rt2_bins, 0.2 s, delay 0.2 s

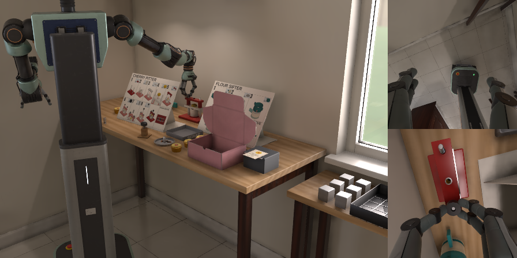R 416 -676 149, -1 1 -100, -32 95 1, 18, tips 0 -17 144, 12 19 146, -12 16 145. L 472 211 159, 0 0 -100, 0 -100 0, 126, tips 0 75 145, 12 -74 147, -12 -74 147. Base. Camera -2021 75 796, 90 -29 -32, -31 -95 -1

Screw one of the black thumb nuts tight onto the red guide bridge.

0 127 128 128 128 127 40 250 128 131 127 128 127 127 128 126 128 128 128 128 128 128 128 0 128 128 128 128 128 128 128 128 128 128 128 128
